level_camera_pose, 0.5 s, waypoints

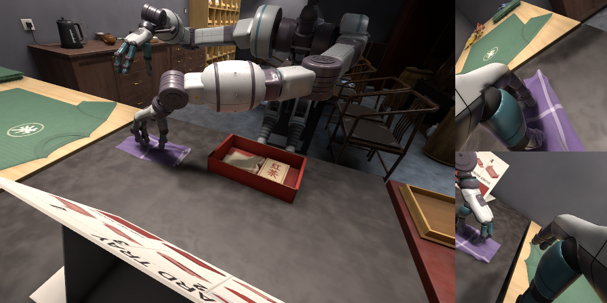R -348 238 879, -10 97 -23, -35 -25 -90, 119, tips 22 -14 152, 30 129 154, 6 130 155. L -233 421 644, 0 100 0, 93 0 -37, 49, tips 22 -24 154, 29 -93 155, 6 -93 155. Base. Camera 1271, 5 56 83, 100 -10 0
R413560470490597477465475410119t500500500i500500500m500500500 L442605411500600500593500463049t500500500i500500500m500500500 B500500500

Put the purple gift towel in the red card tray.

Rt500500501i500501500 L442608411500600500593500463049i500501500m500501500
